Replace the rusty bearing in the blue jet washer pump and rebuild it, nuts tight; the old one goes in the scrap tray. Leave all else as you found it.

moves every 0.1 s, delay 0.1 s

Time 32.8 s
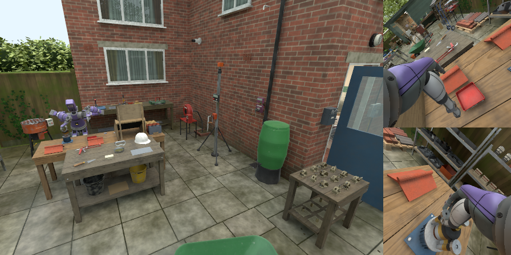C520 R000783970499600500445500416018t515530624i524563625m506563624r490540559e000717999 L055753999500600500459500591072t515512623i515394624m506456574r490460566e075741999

R500499499500443499500
R500499499500445499500t500516495r500501499
R500499499500445500500
R500499500500447500500e458517503
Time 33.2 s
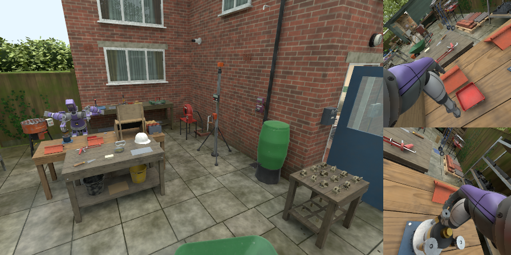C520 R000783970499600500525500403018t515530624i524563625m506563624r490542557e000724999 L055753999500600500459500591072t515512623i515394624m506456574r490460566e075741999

R500500500500448499500r500501499
R500499500501453499500
R500499499500453499500
R501499499500454500500
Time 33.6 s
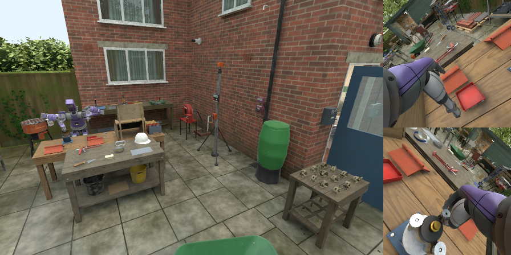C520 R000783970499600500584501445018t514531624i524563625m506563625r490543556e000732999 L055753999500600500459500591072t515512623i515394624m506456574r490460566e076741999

R501499500500453500500e506535490
R501500500500452500500e518540487 Le500500500
R501500500500448500500
R501500500500445500500t501510497i499495499m500495498
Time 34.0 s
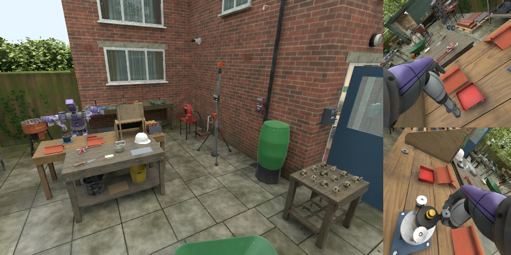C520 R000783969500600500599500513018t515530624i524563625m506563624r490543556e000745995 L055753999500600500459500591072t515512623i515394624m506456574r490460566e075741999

R501500501500444500500t500502500i500499500m500499500
R501500501500456500500t499499500i500501500m500501500
R501500501500497501500t499499500i500501500m500502500e504497500
R500500501500537502500t499499500i500502500m500503500e464494505
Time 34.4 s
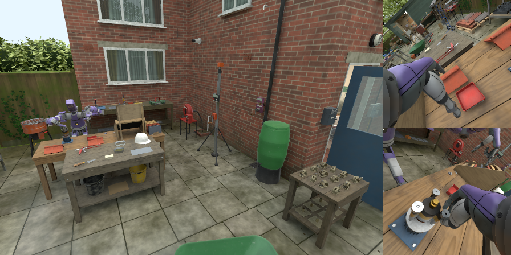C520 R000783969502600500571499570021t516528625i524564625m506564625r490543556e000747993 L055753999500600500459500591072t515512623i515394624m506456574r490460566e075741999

R498500501500554501500t499499499i500503500m500503500
R499500501500556500500
R501499501500551500500t500498500i500501500m500502500r500499502e469485511
R501500501500548500500r500499505
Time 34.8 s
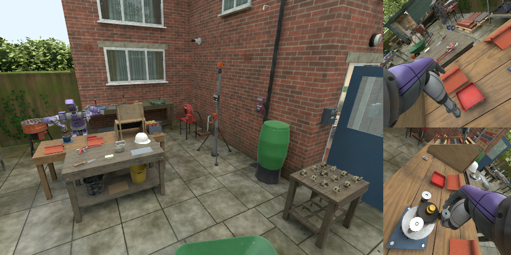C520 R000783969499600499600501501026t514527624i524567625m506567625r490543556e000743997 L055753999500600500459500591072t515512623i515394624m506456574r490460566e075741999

R500500501500546499500i500501500r500497506
R500500500500547499500t501499500r500498506
R500500500500550500500m500501500r500499505
R501500500500553500500r500500504
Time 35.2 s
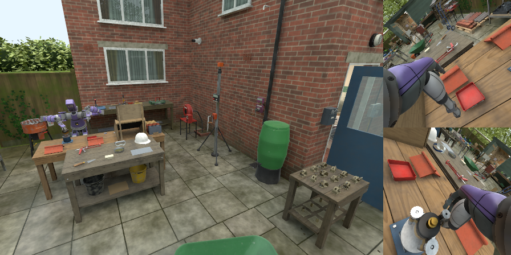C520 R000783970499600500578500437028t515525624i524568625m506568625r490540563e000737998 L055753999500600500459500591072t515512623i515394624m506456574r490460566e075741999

R501500500500555500500
R501500500500556500500e544484494
R500500500500557500500
R500500500500558501500e554489498
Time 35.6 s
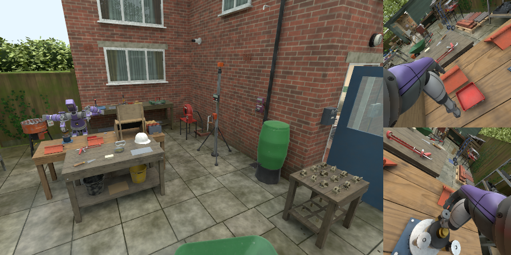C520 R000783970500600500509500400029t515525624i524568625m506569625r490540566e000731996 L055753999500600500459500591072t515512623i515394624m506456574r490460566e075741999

R500501500501558501500e556483504
R500500500500558501500e556473512
R500499501500557501500e554475516
R500499501500557501500e549488515
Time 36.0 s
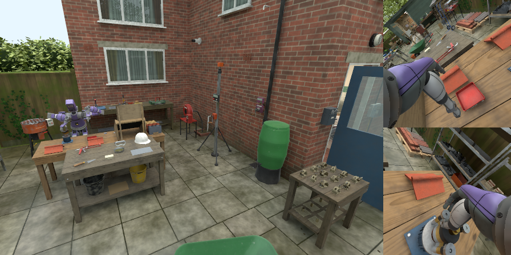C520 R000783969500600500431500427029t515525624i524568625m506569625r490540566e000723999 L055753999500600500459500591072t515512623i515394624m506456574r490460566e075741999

R501499500500556501500t500504500i499497500m500496500
R500500500500556500500e537513506
R500501500500546500500t500504500i500497500m500496500e529508508
R500500500500523500500t500499500i500497500m500496500
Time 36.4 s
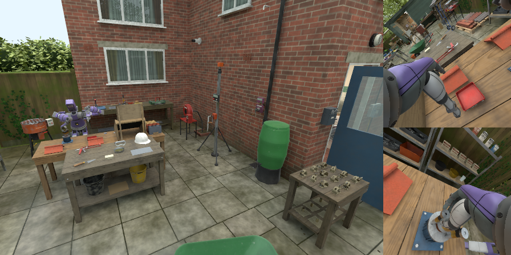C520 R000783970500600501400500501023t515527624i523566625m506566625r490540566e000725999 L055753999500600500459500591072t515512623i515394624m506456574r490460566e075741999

R500500500500507500500i500497500m500496500
Rt501500500i500501500m500501500
Rt501507499i500499500m500499499r500500499
R500500500500488500500t501509499m500498499r500500497
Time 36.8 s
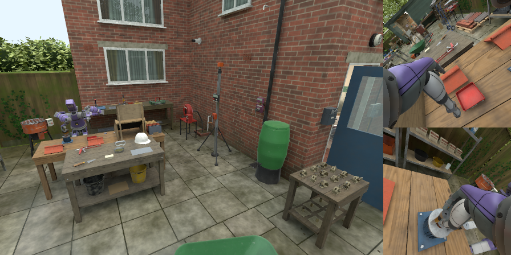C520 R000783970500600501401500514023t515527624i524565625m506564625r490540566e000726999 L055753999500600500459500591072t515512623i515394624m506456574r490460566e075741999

R500500499500467500500i499498499
R499499499500451500500t500508498i499496499m500496499r500500497e474477500
R499499500500445500500t500509497r500500497
R500500500500444500500t500511497i500495499m500495498
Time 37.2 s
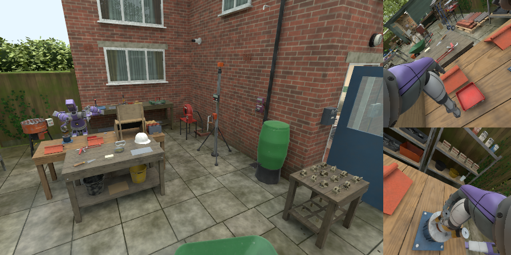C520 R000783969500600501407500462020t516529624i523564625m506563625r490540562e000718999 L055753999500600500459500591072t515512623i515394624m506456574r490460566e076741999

R500500500500443500500t499513496m500495498r500500497
R500500500500445499500t499514496i499494498m500494497r500501497e448506490
R500500500500445499500t499515495
R499499499500444500500t499516495i499493498m500492497r500501498
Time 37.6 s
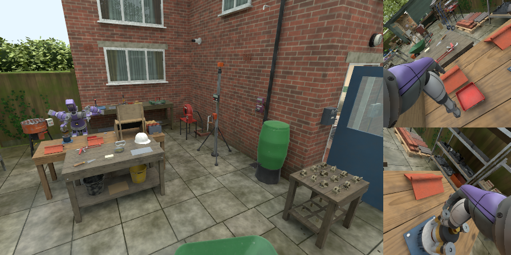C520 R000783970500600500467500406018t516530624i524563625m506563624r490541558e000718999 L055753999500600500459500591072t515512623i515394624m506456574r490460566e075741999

R500499500500445500500r500501498
R500500500501445500500
R500500500501448500500e459518502
R500500500500450499500m499492497r500502499
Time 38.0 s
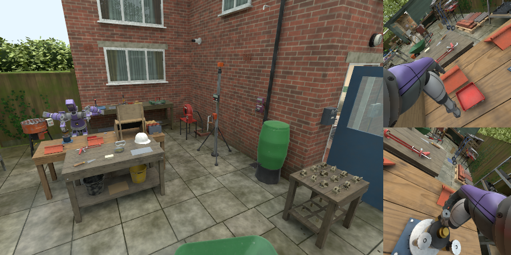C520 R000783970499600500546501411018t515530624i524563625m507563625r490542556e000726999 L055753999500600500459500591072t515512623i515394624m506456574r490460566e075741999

R500499500500452499500
R500499499500453499500
R501499499500454500500e497527494
R501499499500454500500e507535490
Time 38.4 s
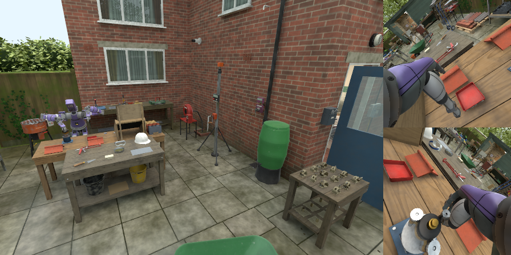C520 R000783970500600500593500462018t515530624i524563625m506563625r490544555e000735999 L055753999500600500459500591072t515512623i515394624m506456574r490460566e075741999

R500500500500452500500e519536487 Le500500499
R500500500500448500500
R501500500500444500500t500510498i499496499m500496499
R501500500500442501500t500501500i500499500m500499500
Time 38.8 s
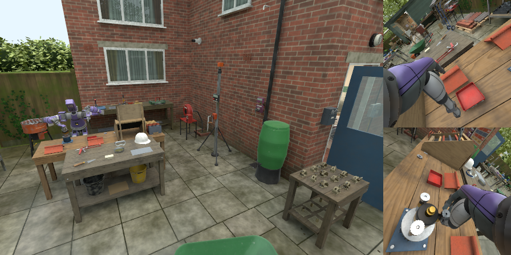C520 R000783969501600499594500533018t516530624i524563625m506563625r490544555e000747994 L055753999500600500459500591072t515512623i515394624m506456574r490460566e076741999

R501500501500459501500t499499500i500501500m500501500
R501500501500501501500t499498500i500501500m500501500e500497500
R499500500500539501500t499499500i500502500m500503500e461495505
R498500501500554501500t499499500i500503500m500503500
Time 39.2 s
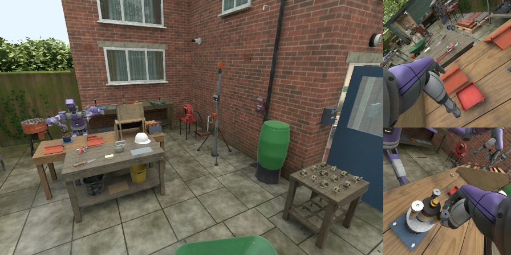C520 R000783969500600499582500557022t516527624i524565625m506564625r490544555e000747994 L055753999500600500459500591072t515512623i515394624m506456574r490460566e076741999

R499500501500554500500
R501500501500553500500m500502500e469484511
R501500501500549500500i500501500m500502500r500498504
R501499501500547499500t499499500i500501500r500499505
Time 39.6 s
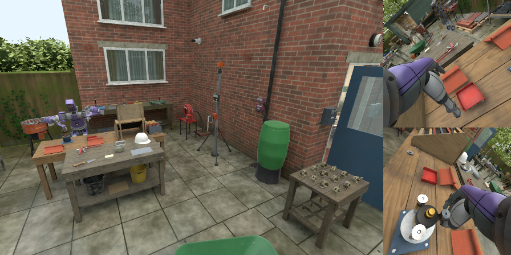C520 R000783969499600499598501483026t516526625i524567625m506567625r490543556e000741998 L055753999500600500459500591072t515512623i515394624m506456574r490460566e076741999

R500500500500548499500i500501500r500499505
R500500500500549500500m501501500r500499506
R501500500500554500500i500501500
R501500500500556500500r500499504
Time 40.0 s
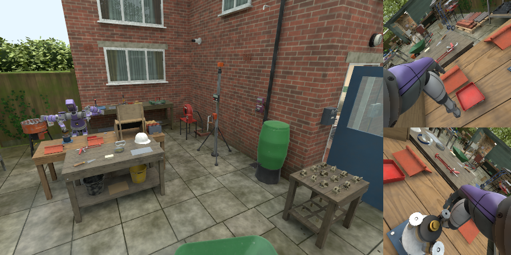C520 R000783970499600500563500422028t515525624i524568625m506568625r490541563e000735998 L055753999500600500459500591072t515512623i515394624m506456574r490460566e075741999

R501500500500557500500r500499502e545485494
R500500499500558501500
R500500500500557501500e554490498
R500501501501556501500e554481505
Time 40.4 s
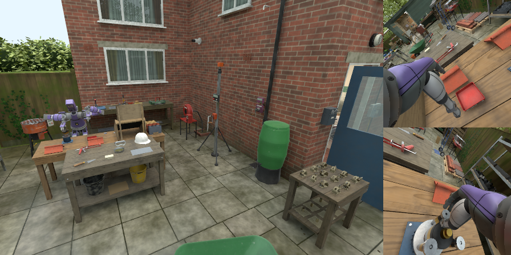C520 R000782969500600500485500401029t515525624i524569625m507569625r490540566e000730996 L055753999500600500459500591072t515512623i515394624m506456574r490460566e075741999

R500500501500557501500t500501500e555474512
R500499500500558501500t500506500i500496500m500496500e554476516
R500499500500557501500e548492513
R501499500500542501500t500505500i500496500m500496500
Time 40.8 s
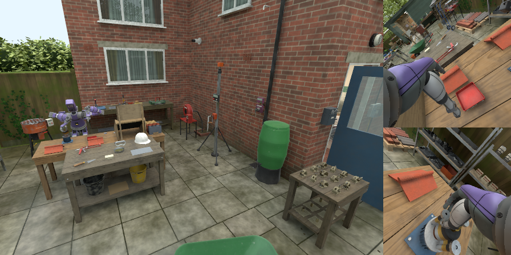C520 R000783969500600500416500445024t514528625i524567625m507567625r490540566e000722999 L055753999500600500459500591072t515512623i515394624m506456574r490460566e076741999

R500500500500519500500t501500499i500496500m500496500
Ri500496500m499500500
R500500500500500500500t502507498i499499499m499498499
Rt502516497i499498499m500496498r500500497
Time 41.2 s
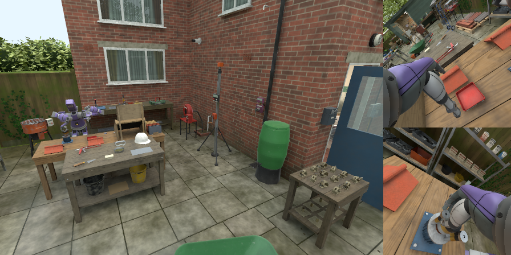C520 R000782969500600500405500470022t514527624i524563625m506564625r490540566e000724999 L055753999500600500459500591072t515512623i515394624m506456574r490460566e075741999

Rt502518496i499497499m500495498
R499500500500487500500t501511497m500496498r500500497
R499500500500468500500t501511497i499495499r500500497
R499500499500455500500t500513496i499494498m500494498e468487498
